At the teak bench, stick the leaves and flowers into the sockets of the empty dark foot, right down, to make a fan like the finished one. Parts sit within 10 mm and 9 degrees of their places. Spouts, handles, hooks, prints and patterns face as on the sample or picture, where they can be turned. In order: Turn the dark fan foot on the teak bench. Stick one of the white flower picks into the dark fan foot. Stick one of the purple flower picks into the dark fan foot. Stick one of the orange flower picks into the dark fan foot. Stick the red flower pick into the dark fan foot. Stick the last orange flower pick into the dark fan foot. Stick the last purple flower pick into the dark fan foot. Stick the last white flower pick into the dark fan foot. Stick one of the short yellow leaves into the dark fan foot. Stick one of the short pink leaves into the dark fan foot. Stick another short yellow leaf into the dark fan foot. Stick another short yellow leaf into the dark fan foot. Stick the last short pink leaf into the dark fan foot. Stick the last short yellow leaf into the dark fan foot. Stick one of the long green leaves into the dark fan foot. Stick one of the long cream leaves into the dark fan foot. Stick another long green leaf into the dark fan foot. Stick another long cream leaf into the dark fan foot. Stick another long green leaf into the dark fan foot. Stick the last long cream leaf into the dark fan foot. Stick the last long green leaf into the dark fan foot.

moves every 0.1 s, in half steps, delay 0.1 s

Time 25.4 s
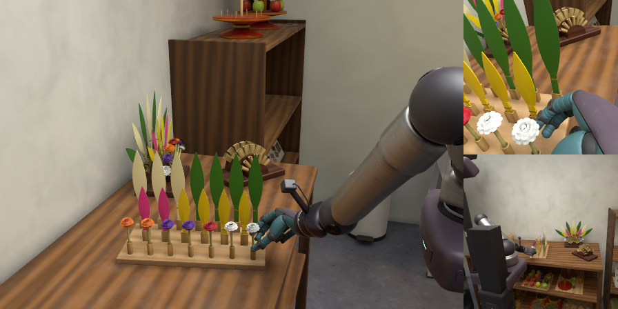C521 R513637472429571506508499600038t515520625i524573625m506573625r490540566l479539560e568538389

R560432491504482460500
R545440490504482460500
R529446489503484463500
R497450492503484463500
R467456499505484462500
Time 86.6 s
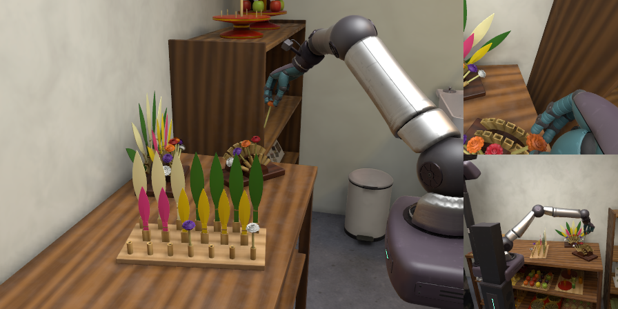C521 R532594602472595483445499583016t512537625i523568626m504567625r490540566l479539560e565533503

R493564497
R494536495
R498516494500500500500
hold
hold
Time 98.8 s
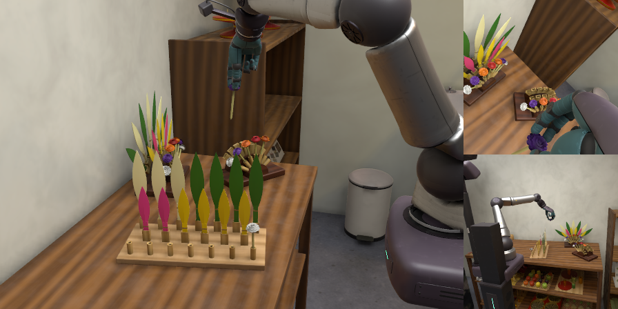C521 R501559525486599496495504600015t512538625i523569626m504568625r490540566l479539560e550511418

R581504624497482520500e545464611
R581510624497482520500e535476615
R578518623497482520500e525490617
R578524623498482521500e518500622
R577532622498482521500e513514628
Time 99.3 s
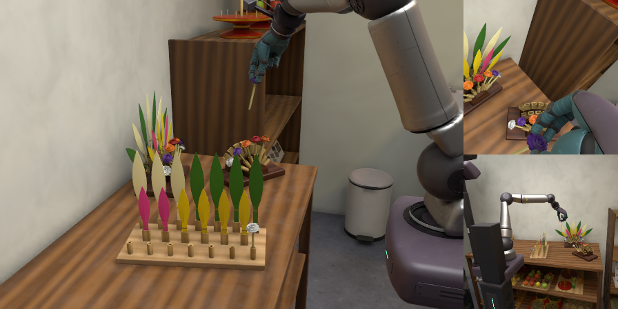C521 R517560551474596490481505598015t512538625i523569626m504568625r490540566l479539560e558503441

R577538622496482522500e511526635
R575546619495480521500e510538641
R575552619497480520500
R574558617497482520500
R573562615497482520500
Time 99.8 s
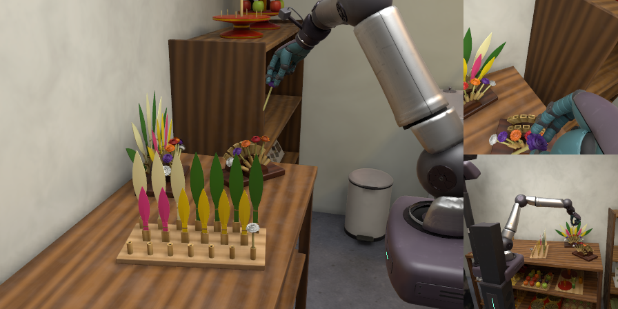C521 R532570578462591482465504594015t512538625i523569626m504568625r490540566l479539560e561511475

R569568613495482521500
R565574611495482521500
R558582606495482521500
R552590600497482520500
R538602588497484520500e571640616
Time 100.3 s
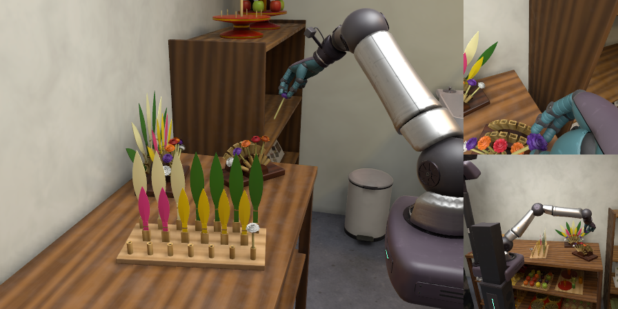C521 R544584599454585473454503589015t512538625i523569626m504568625r490540566l479539560e570526500

R524612574498486518500e565646598
R501614546498488514500e543626567
R484608522500492510500e520592542
R476584500e497550520
R476560490501498504500
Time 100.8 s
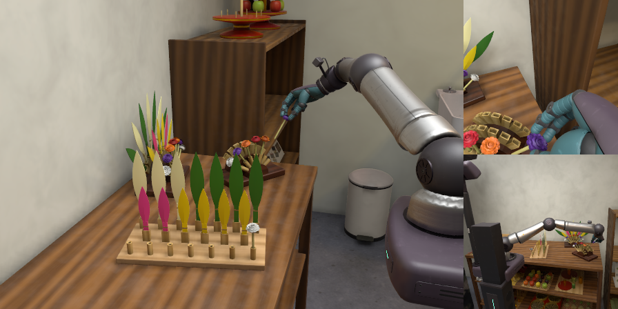C521 R546606611448579467445499584015t512538625i523569626m504568625r490540566l479539560e582553519

R485532489
hold
hold
R500498497
hold
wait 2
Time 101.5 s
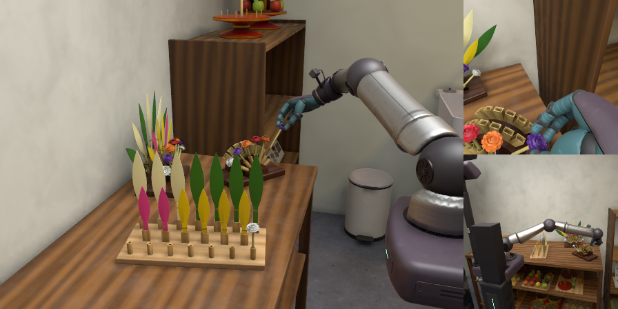C521 R543613610448579467445498583015t512538625i523569626m504568625r490540566l479539560e580556520

hold
R501498494
hold
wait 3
R498504494498500501500
R493512490497498500500
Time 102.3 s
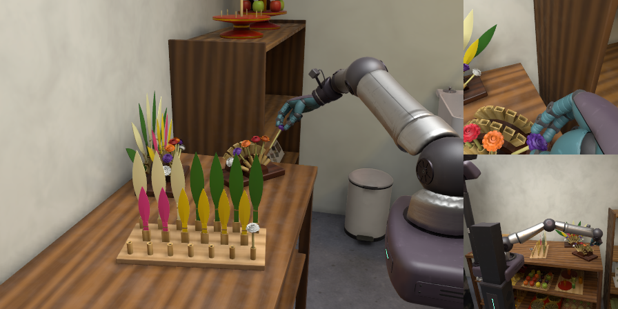C521 R543613610448579467445498583015t512538625i523569626m504568625r490540566l479539560e580555519

R488520487
R484524484
R484526484498500501500
R482526486
R481528484
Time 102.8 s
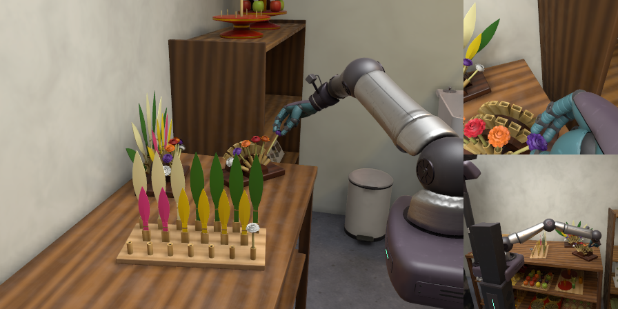C521 R540617607448578465444500583015t512538625i523569626m504568625r490540566l479539560e578556519

R480532482
R480532482
R479532481
R484524484
R490514490
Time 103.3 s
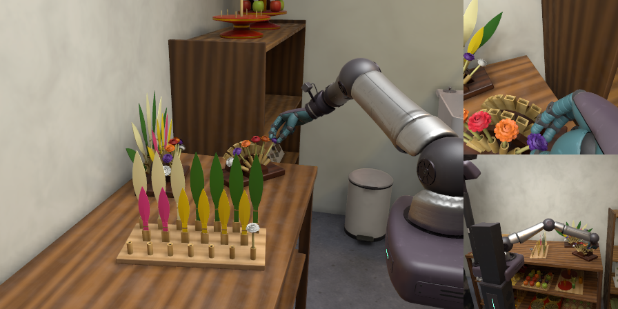C521 R536623605447578465445500583015t511538625i523569626m504568625r490540566l479539560e575556518

hold
hold
R500498497t500504498i499496499m500495498
R506490501t501500500i500499500m500499500
R513476505t500498500i500502500m500502500
R520458510t500498500i500505500m500505500
